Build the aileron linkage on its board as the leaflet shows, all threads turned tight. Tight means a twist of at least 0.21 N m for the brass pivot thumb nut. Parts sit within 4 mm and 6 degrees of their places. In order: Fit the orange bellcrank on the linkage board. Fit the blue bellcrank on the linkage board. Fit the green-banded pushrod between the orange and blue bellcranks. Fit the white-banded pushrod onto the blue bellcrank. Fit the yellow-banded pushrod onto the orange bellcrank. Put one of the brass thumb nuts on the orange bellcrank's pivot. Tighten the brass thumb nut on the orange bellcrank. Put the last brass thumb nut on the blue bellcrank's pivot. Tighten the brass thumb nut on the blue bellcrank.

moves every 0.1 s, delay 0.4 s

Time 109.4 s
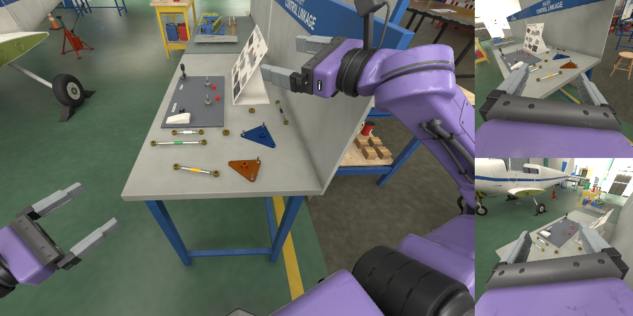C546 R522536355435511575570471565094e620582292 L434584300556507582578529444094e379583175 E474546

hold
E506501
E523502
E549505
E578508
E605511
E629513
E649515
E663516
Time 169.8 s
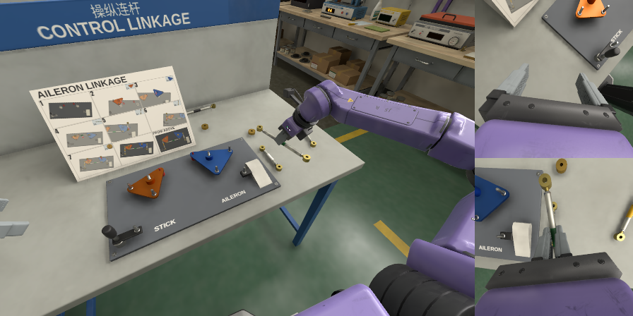C545 R534611378469589533572500569011e612559301 L377601302528585545585500448094e371572196 E480546

R449499478500477500500
R450500478500477500500
R450500478500476500500
R450500478500476501500
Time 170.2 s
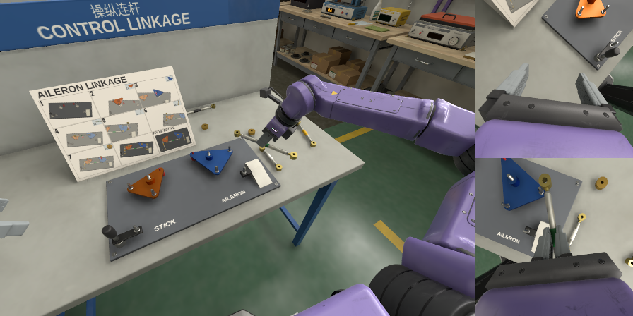C545 R517608371461589523549500587011e606554306 L377601302528585545585500448094e371572196 E480546

R450500477500476501500
R451499477500477501500
R451500477500477501500
R451500478500477500500
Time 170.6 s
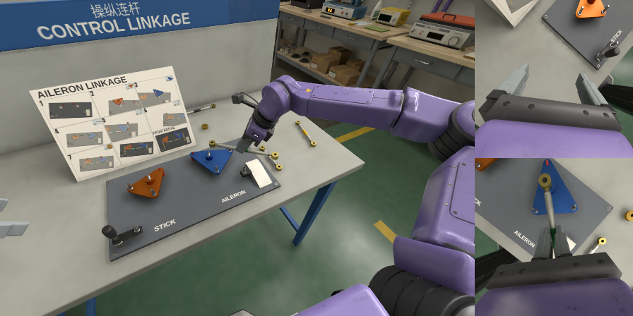C545 R500608363456589511523499597011e596551312 L377601302527585545585500448094e371572196 E480546

R451503478500476500500
R452505478500476500500
R453510478500477501500
R456513480500478501500
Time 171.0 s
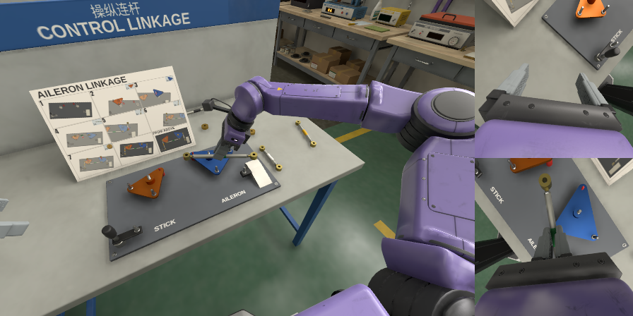C545 R483608355454589498495500600011e584549318 L377601302527585545585500448094e371572196 E480546

R466519484500483501500
R479523490500489501500
R490518495
R497510499500498500500
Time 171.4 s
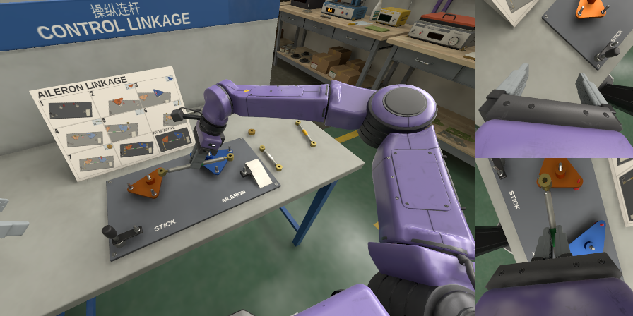C545 R466610347457589485467500594011e568550323 L377601302527585545585500448094e371572196 E480546

R500502500
hold
hold
R500501500
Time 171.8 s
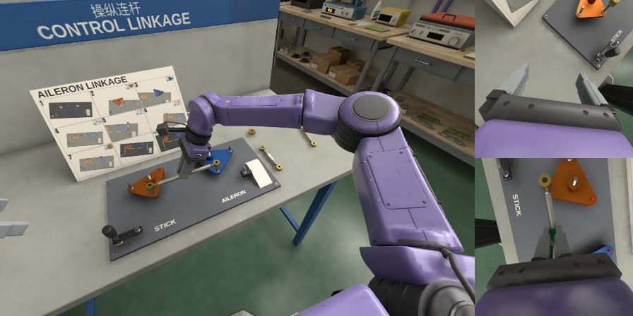C545 R458617344459589479455500589011e559555326 L377601302528585545585500448094e371572196 E480546

R500503501500501500500
R500505501
R500506501
R500507501
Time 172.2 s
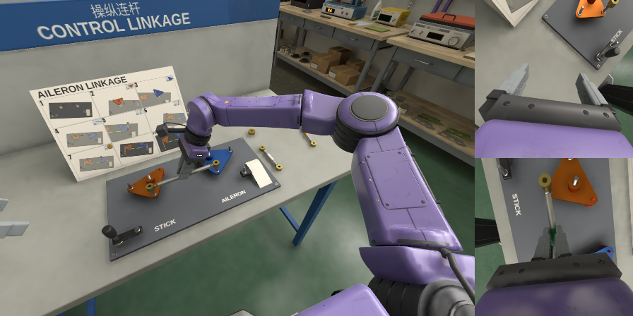C545 R458617344459589479454500589011e558555326 L377601302528585545585500448094e371572196 E480546

R500507500
R500507500
R500506500
R500506500
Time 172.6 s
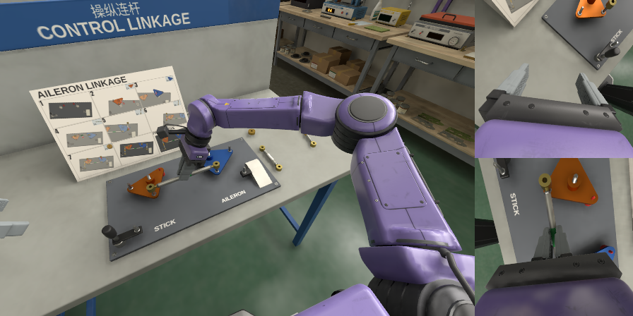C545 R458619344459589479455500589011e558556326 L377601302528585545585500448094e371572196 E480546

R500506500
R500507500
R500507500
R500506500
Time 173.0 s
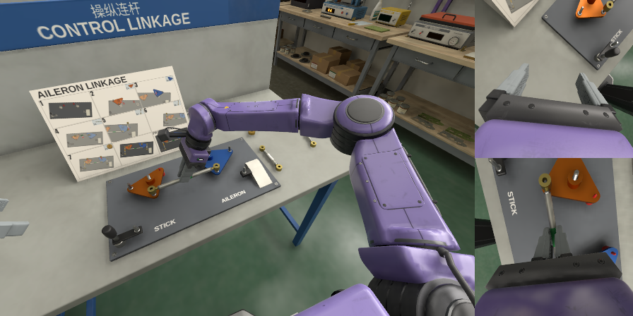C545 R458621344459589480455500589011e558557326 L377601302528585545585500448094e371572196 E480546

hold
hold
hold
R500500500500500500518
